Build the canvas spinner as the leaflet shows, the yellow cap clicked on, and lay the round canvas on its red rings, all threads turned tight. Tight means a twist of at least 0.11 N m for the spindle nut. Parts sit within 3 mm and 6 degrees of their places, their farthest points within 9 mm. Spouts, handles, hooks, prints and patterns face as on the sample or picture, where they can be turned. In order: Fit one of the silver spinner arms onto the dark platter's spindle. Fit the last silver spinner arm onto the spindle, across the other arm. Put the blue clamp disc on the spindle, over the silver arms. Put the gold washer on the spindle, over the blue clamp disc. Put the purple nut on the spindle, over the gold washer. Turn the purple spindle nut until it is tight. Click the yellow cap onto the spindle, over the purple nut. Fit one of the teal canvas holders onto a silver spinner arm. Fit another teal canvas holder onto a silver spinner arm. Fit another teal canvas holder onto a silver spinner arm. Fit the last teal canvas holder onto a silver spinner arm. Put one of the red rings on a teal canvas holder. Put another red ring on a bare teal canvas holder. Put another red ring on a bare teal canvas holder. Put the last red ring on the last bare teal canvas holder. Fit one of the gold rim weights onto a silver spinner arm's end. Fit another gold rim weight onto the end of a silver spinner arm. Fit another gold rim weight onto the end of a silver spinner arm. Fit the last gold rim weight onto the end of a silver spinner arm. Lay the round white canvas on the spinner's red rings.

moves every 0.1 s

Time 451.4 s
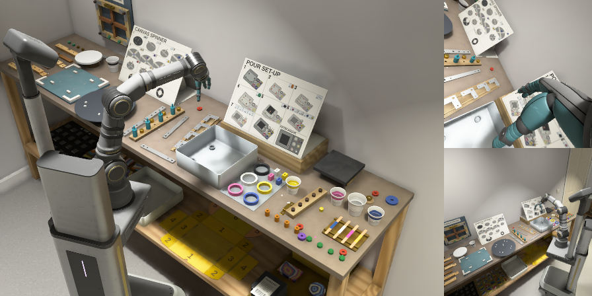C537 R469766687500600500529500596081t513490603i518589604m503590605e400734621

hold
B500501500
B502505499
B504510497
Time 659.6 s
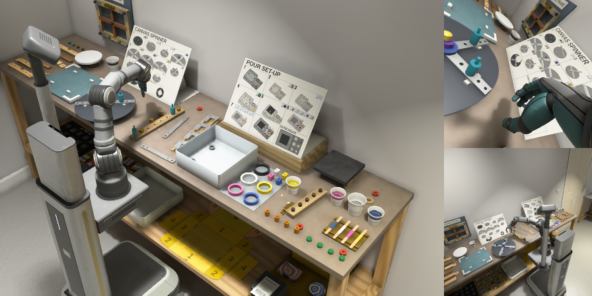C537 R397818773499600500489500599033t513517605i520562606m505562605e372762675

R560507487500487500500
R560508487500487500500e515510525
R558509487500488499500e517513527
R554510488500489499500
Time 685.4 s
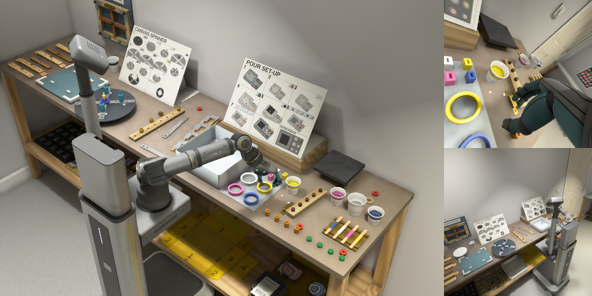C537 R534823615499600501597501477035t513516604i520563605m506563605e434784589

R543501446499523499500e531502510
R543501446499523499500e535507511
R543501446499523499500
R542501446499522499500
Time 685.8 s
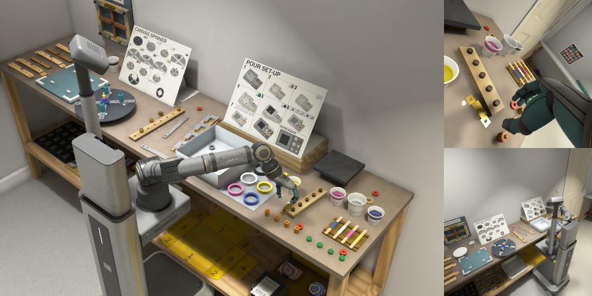C537 R550825596499600502587502451035t513516604i520563605m506563605e447787593

R537511452498520499500
R530523460498517499500
R520529474499511499500
R510527485499506499500
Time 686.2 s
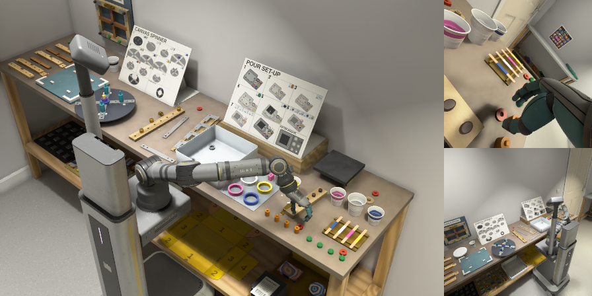C537 R560834583499600501577501436035t513516604i520563605m506563605e460794597

R504517494
R501508498499501499500
hold
hold
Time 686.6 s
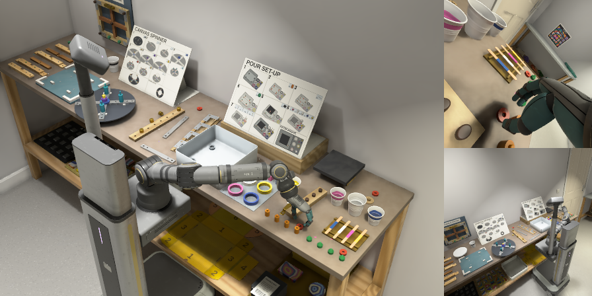C537 R561837582500600500576500435035t513516604i520563605m506563605e461796597

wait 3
R500499501
R499499501
hold
hold
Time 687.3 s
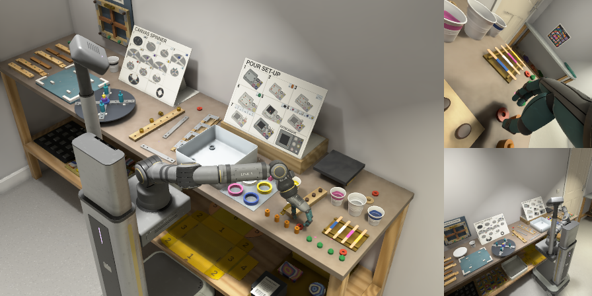C537 R560837582500600500576500435035t513516604i520563605m506563605e460796597

hold
R500508501
R501517501
R501521501
R500518501
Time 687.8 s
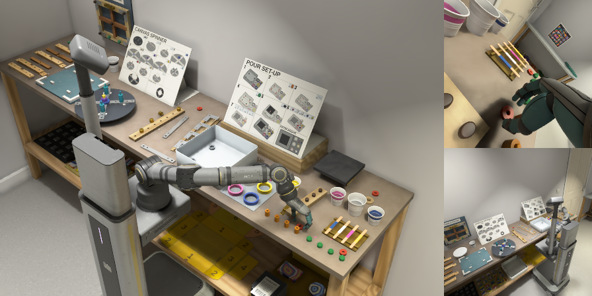C537 R561842582500600500576500435035t513516604i520563605m506563605e460797596

R500511501
hold
hold
R500500501t500504500i500498500m500497500
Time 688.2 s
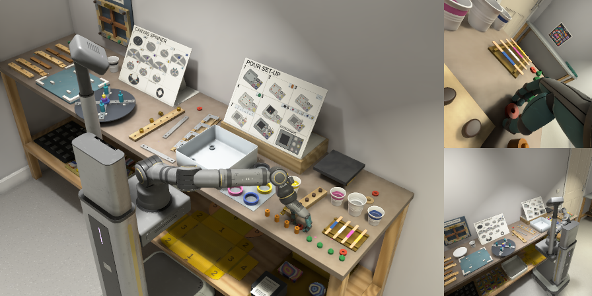C537 R561844582500600500576500435035t513516604i520563605m506563605e460798595

Rt500506500i500495500m500495500
hold
Rt500505500i499495500m500495500
Rt500504500i499495500m500495500
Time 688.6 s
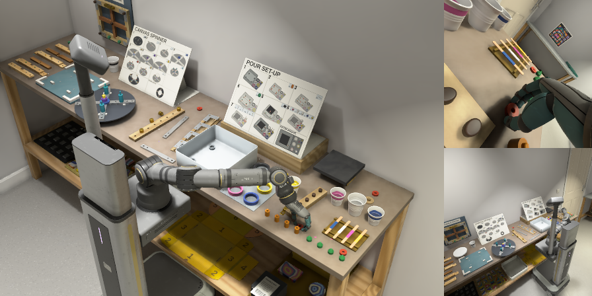C537 R560844582500600500576500435024t513521605i520557605m506557605e460798595

Rt500504500i500495500m500495500
Rt500502500i500495500m500495500
Rt500504499i500499499m500499499
Rt501511497i499497499m500497498
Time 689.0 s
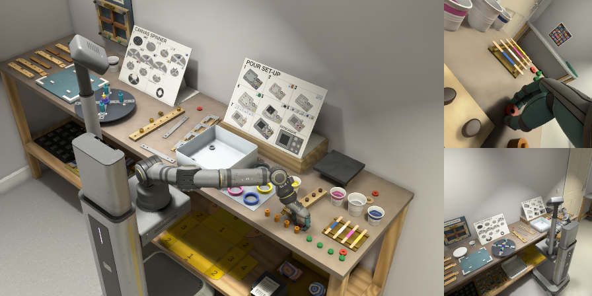C537 R560844582500600500576500435021t513521605i520554605m506554605e460798595

Rt501517495i499494498m499494497
Rt502518494i499492498m499492497
Rm499491497
Rt501511497i499494498m500493498
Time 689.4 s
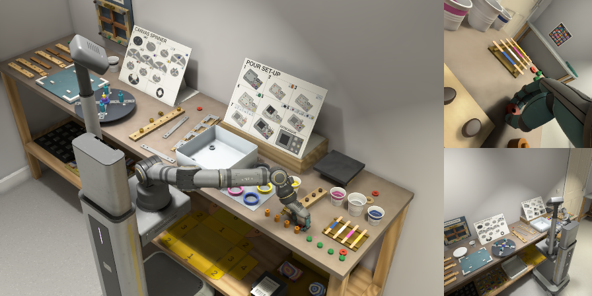C537 R560844582500600500576500435018t513524604i520554605m505555605e460798595

hold
hold
Ri499495499m500494498
hold
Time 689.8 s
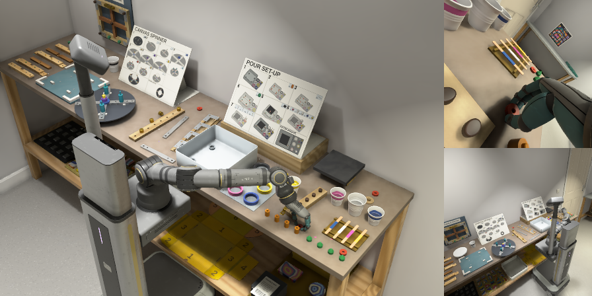C537 R560844582500600500576500435018t513523604i520554605m505554605e460798595

hold
R501501501
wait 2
R500485501t501514496i499493498m500493497
R499470503t501516496m500492497
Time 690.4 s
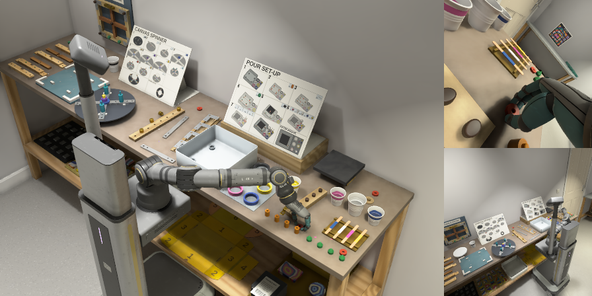C537 R561843582500600500576500435018t513523604i520554605m505554605e460798596

R492455511500497500500t501514496
R484452521500493500500t500511497i499495498m500494498
R473460533499489500500
R466472542499486500500t500512497e464476492
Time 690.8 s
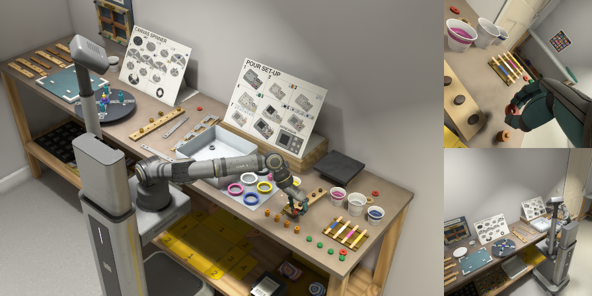C537 R556827589501600500580499441018t513523604i520554605m506555605e455790596

R461485548500485501500t501514496i499494498m499492497
R460491551501484501500t501516495i499493498
R460495552501483501500t502517495m499491496
R460496552500483501500e467489494
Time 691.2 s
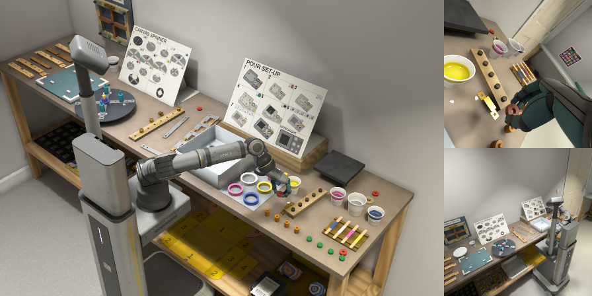C537 R541823606501600500591499458018t512523604i520554605m505554605e441782594

R460496551500483501500i499492498e470493494
R460496551501484500500e473496494
R459496551501483500500e476499494
R459496552501483501500e480502494
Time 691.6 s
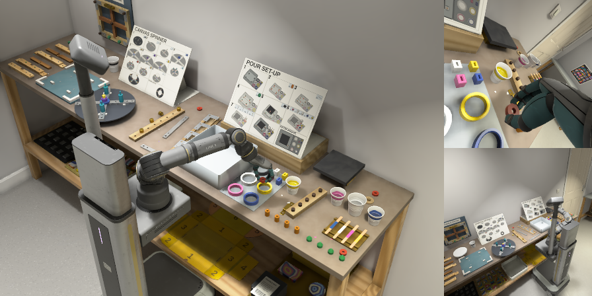C537 R528822622501600500597499475018t513524604i520553605m505554605e430780592

R460496552500483501500e485504494
R460497552500483501500e491506493
R460496551501483501500e500512489
R460496551501483501500e506513489
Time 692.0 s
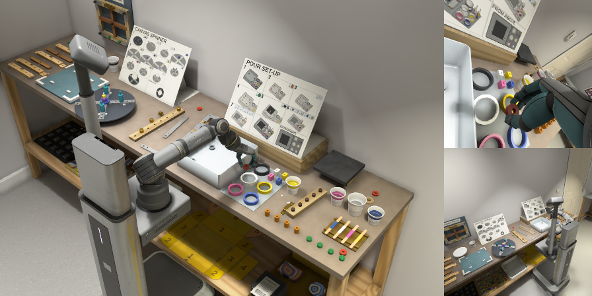C537 R511820643501600499600499499018t513523604i520553605m505554605e426782589

R460496551501483501500e504506496
R460496552501483500500e503499502
R460495552501483500500e506496505
R460495552501483501500e511496506
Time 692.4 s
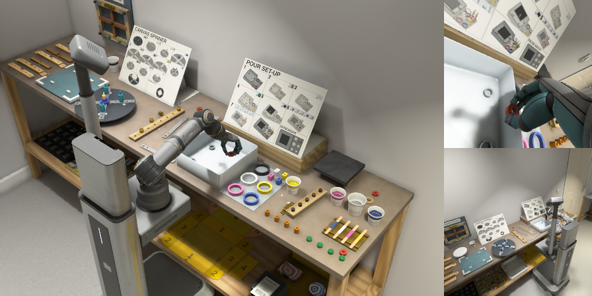C537 R497819659501600500598499518018t513523604i520553605m505554605e427783589

R458496550501483501500e513495507
R457496549500483501500e515494509
R455495547501483500500e515493511
R454496546501483501500e515491514
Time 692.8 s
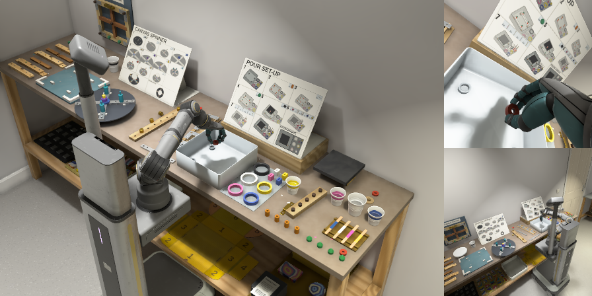C537 R481818677500600499593500538018t513523604i520553605m505554605e432780592

R452496545501483501500e515490516
R451495544501483501500e515488519
R449495542501483500500e513488521
R448495540501483500500e511486523
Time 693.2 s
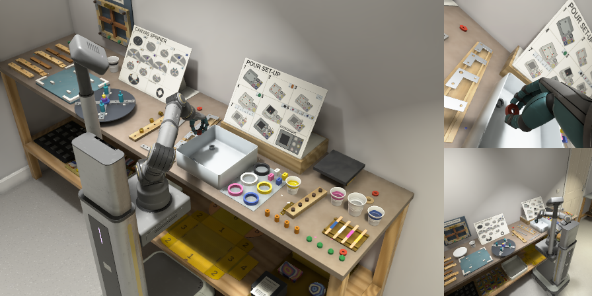C537 R461816694501600499581500559018t513523604i520553605m505554605e437776599

R447495538501483501500e509486525
R446495537501482501500e506485527
R445495535501482501500e503485528
R444495533501483501500e500485530
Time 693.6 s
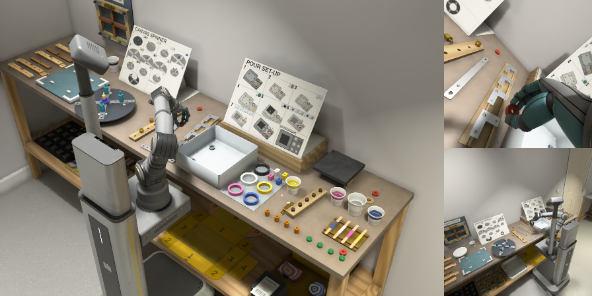C537 R441815707501600500566500575018t513523604i520553605m505554605e439770609

R444495533501483501500e496485532
R444495533500483501500t500517495e492485533
R443495533500483501500e488485534
R443495532501483501500e485487534
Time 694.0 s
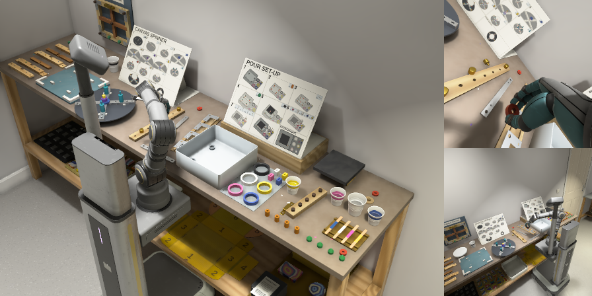C537 R420813719501600499549500587018t512523604i520553605m505554605e436764621

R443495532501483501500e482488534
R444495532501483501500
R444494532501483501500
R444494532501483501500
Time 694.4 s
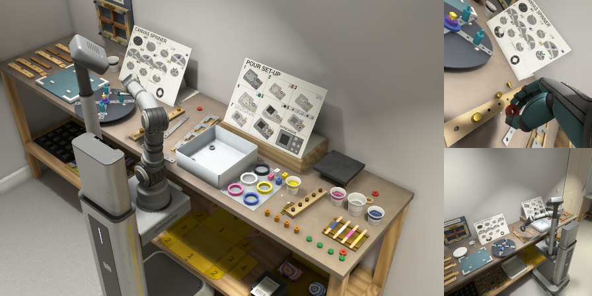C537 R399812730501600499530500595018t511523604i520553605m505554605e427760633

R444494532501483501500
R444495532501483501500
R444495532501483501500
R444495532501483501500t503517495
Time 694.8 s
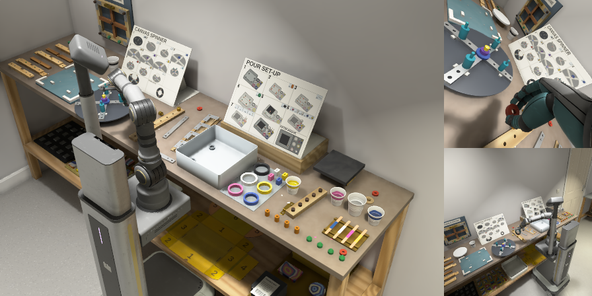C537 R378810741501600499509501600018t511523604i520553605m505554605e415760645

R444495532501483501500
R444496532501483501500
R446501532501484501500
R451506529501485501500
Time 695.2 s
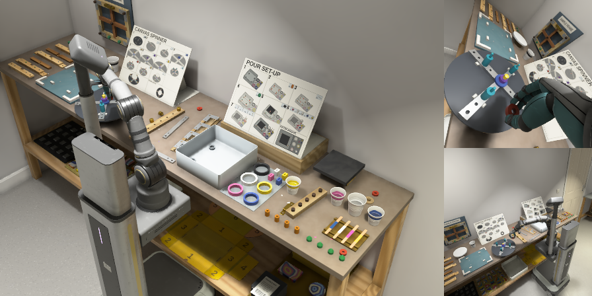C537 R360810751501600499490501600018t512523604i520553605m505554605e401765658

R464512522501489501500
R478514513501493501500
R491510506
Rt501512497i499495498m501495498
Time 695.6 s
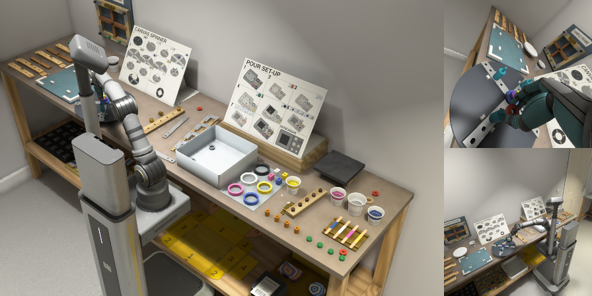C537 R346815758500600500477501597018t512523604i520553605m505554605e395770665

R501500501
hold
hold
hold
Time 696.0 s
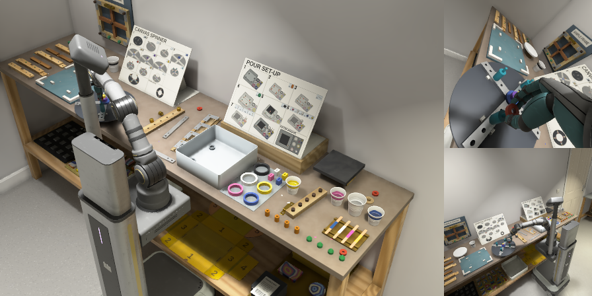C537 R346815758500600500477500597018t512523604i520553605m506555605e395770665

hold
R502499499
hold
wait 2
R501502499
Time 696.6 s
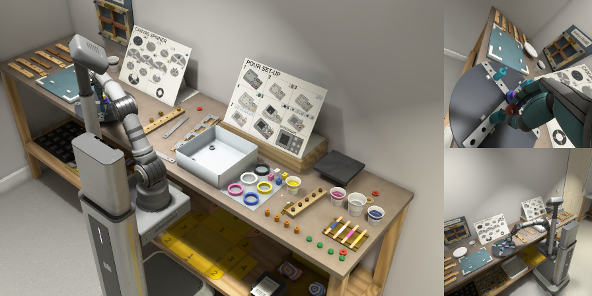C537 R346815758500600500477500597018t512523604i520553605m506555605e395770665

R501505499
R501506500
R502505502
R501507502
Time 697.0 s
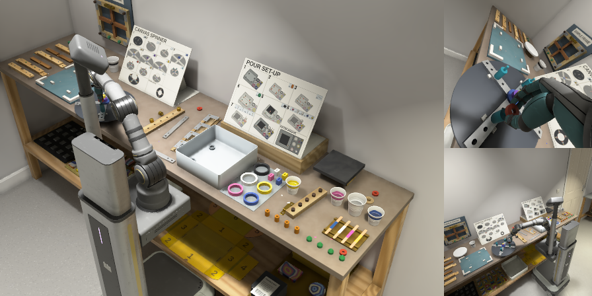C537 R346817758500600500477500597018t512523604i520553605m506555605e395770665

R501510500
R501513499
R501515499t502514496m499493498e496501498
R501512500t503516495i499493498
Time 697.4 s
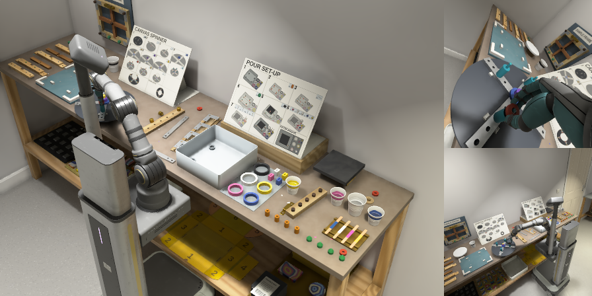C537 R346820758500600500477500597018t512523604i520553605m506554605e395770665

Rt503517495m499492497
Ri499492498
hold
Rm500492497
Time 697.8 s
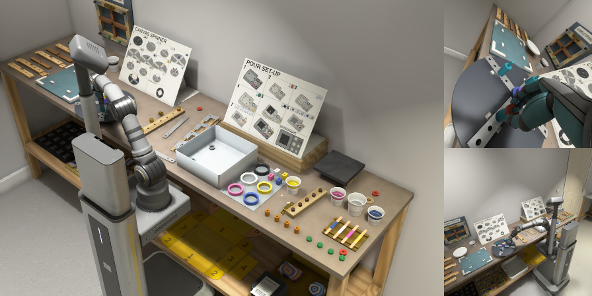C537 R346822758500600500477500597018t513523604i520553605m505554605e394770665

Rt501513496i499494498m500494498
Rt500504499i500498499m500498499
Rt500499500i500501500m500501500
Rt500499500i500501500
Rt500499500i500502500m500502500
Rt500498500i500503500m500503500
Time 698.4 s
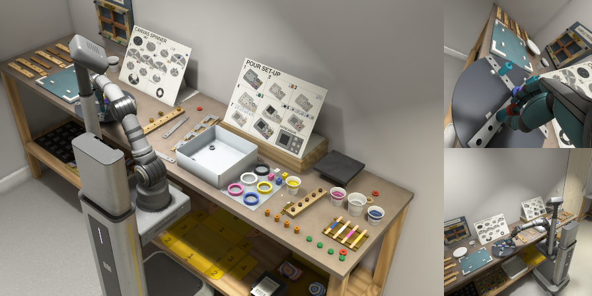C537 R346823758500600500477500597022t513521604i520555605m505556605e394771665

Rt500496500i500505500m500505500
Ri500505500
Rm500503500
hold
Ri500501500
hold
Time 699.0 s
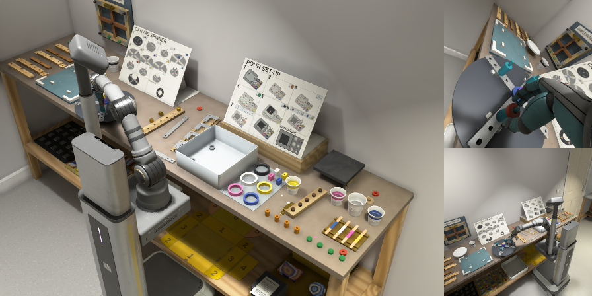C537 R346822758500600500477500597031t513517604i520561605m505561605e394770665

hold
R501491500
R501481500
R501472500
R502469500
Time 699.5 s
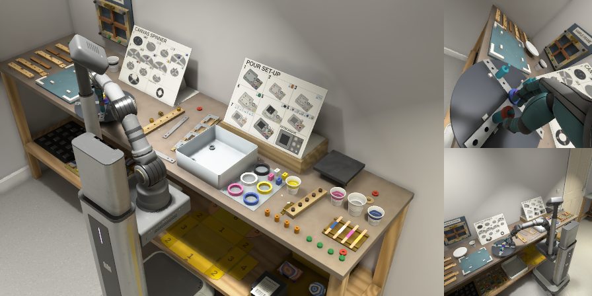C537 R346817758500600500477500597031t513517604i520561605m505561605e394770665

R502473500
R502479500
R501488499
hold
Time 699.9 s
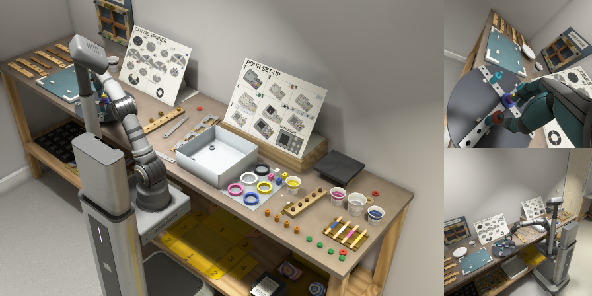C537 R346809758500600500477500597031t513517604i520561605m505561605e395770666

hold
hold
hold
B500496500
B500487500
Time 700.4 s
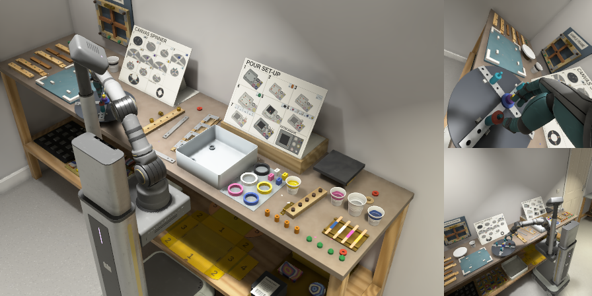C537 R346809758500600500477500597031t513517604i520561605m505561605e395770665

B500477500
B500469500
B500461500
B500453499
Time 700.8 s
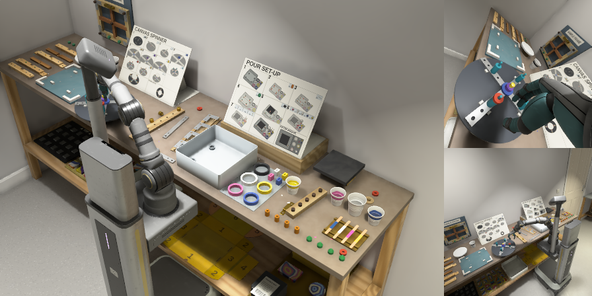C537 R354809751500600500477500597031t513517604i520561605m505561605e405770657

B500446499
R502499500 B500440500
B500436500
B500432500
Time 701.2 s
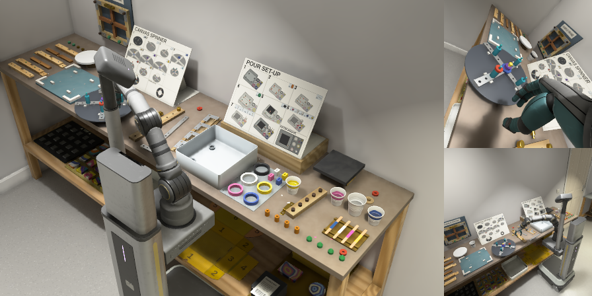C537 R375809734500600500478500597031t513517604i520561605m505561605e423770641

B500430499
B500429499
B500430499
B500431500
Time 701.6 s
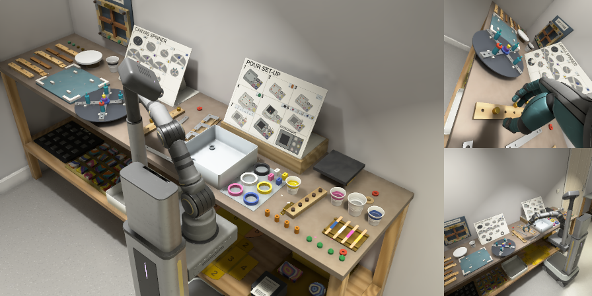C537 R398809714500600500478500597031t513517604i520561605m505561605e446771622

B500433500
B500437500
B500443500
B500449500
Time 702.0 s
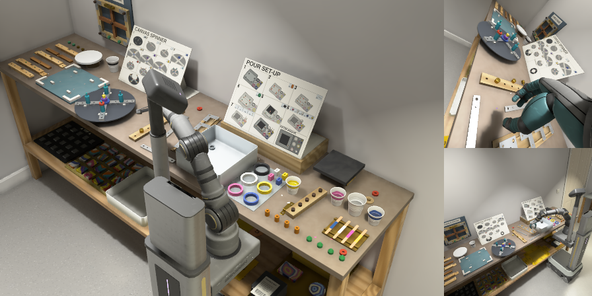C537 R417809698500600500478500597031t513517604i520561605m505561605e467771604

B500456499
B500463499
B500472500
B500481500
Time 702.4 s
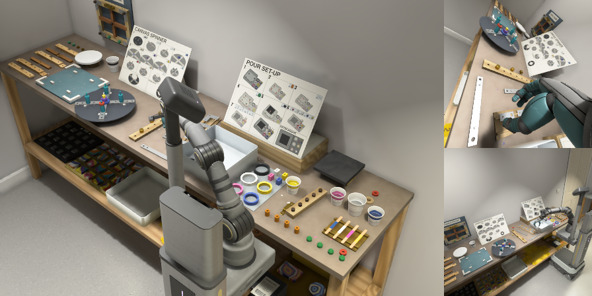C537 R432809686500600500478500598031t513517604i520561605m505561605e479771593

B500490500
hold
hold
hold
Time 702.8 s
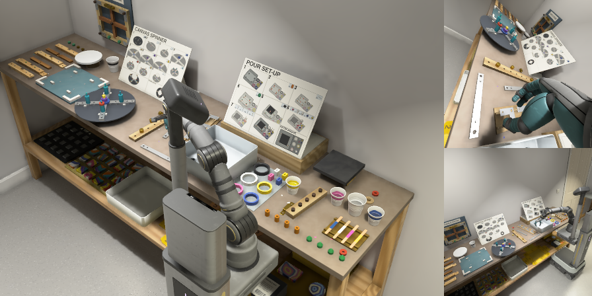C537 R433809685500600500478500598031t513517604i520561605m505561605e481771592

hold
R504499499t500499500i500501500m500501500
R517500495500503500500t500498500i500502500m500502500
R533502491500507500500
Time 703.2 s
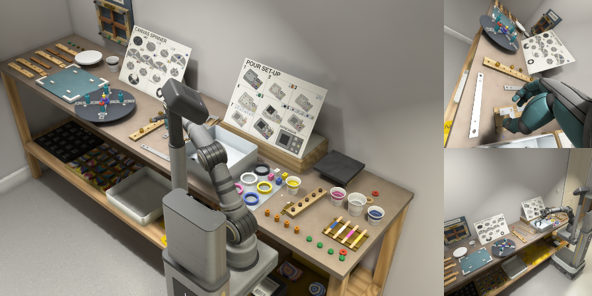C537 R434809684500600500478500598032t513517604i520562605m505562605e482770591

R549503485500511500500
R559504483500514500500
R564504481500515500500
R565504481500515500500
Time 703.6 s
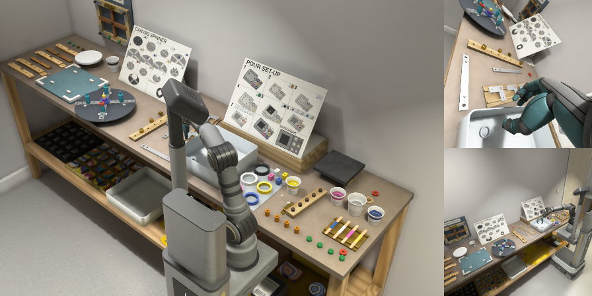C537 R452810680500600501492499600035t513515604i520563605m505563605e492763581

R565504481499514500500
R565504481499514500500
R565504481499515500500
R565504481500515500500
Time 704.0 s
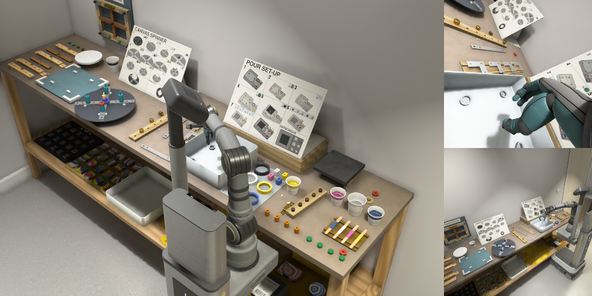C537 R478812672499600500513500599035t513515604i520563605m505563605e503760571

R565504482500515499500
R565505482500514499500
R565505481499514499500
R565505481499515500500e517502481
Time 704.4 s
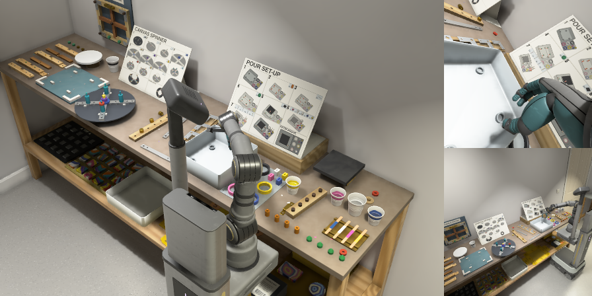C537 R499814667500600501529499596035t513515604i520563605m505563605e510760563

R565504481499515500500
R565504482500515500500
R565504482500514500500
R564504482500514499500
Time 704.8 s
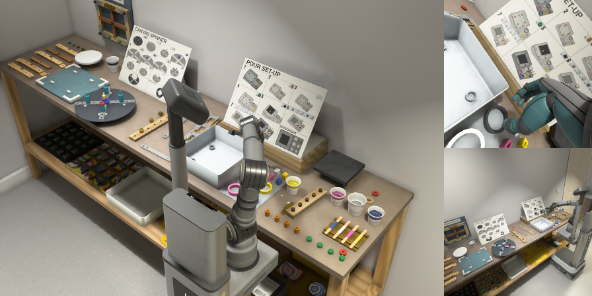C537 R523815660499600500546500589035t513515604i520563605m505563605e515761557

R564505481500515499500
R565505481500515499500
R565505482500515500500e502500502
R565504482499514500500
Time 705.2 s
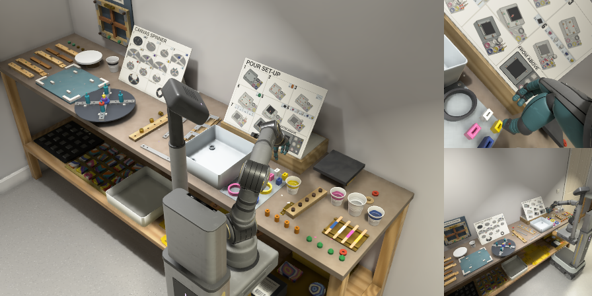C537 R550818653500600501564500577035t513515604i520563605m505563605e515761555

R565504482500514500500
R565505482500515499500
R564506481500515500500
R564506481499515500500
